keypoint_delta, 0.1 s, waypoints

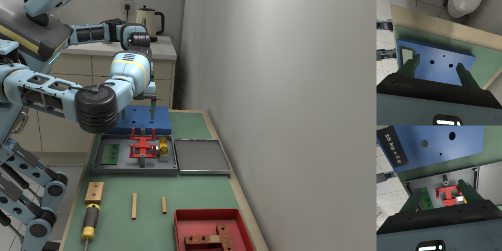R -134 471 1019, 0 100 1, 99 0 14, 90. L -167 471 1272, 1 100 0, 99 -1 13, 90. Base. Camera 1393, 4 43 90, 100 -9 0

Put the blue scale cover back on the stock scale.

R500500499499500500499499500 L499500500501499499501499498 B500521500
